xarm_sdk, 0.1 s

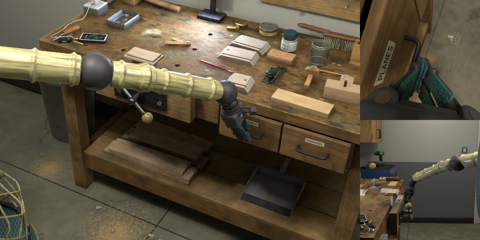R 1109 -284 784, 37 -2 -93, -65 -72 -25, 0. Camera 415 -1721 2025, 24 77 -59, 96 -29 1
arm.set_servo_cartesian([1108.7, -284.1, 784.1, -165.1, -16.0, -46.6])
arm.set_gripper_position(0)

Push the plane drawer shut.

arm.set_servo_cartesian([1103.6, -288.8, 787.5, -164.4, -16.3, -46.7])
arm.set_gripper_position(121)
